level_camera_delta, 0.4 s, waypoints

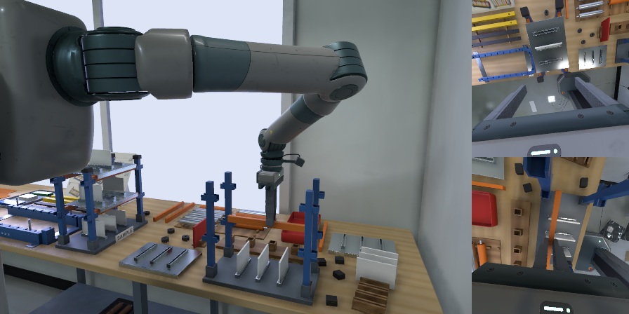R 109 367 958, -1 100 0, -36 -1 -93, 12. L -594 32 1161, 0 100 0, 94 0 -35, 128. Base. Camera 1342, 0 17 99, 100 0 0

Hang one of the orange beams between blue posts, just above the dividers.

R502500506500500500488 L500500500500500500500 B500500500
